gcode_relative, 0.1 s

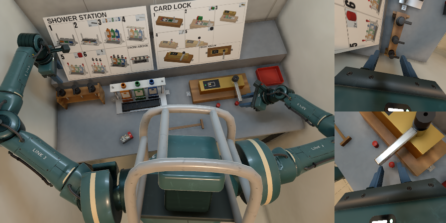R 397 -391 60, 27 49 -83, 88 -47 0, 38. L 552 415 254, 1 -1 -100, -100 -1 -1, 58. Base. Camera 19 39 1089, 34 -5 -94, -14 -99 0

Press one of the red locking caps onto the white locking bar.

T1 G91 G1 X0.0 Y0.8 Z-4.1
